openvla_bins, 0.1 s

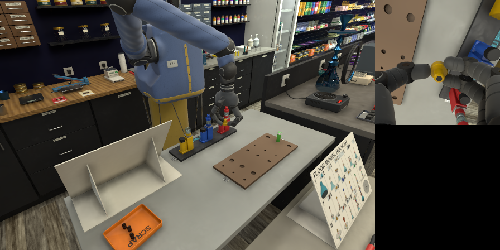R 187 -3 1015, 5 88 48, -81 -24 53, 17, tips 0 -21 158, 15 19 160, -15 18 160. Base. Camera 640, -5 -88 -48

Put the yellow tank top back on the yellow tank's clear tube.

118 124 126 128 100 111 5 128 128 128 128 128 128 128 128 128 128 128 128
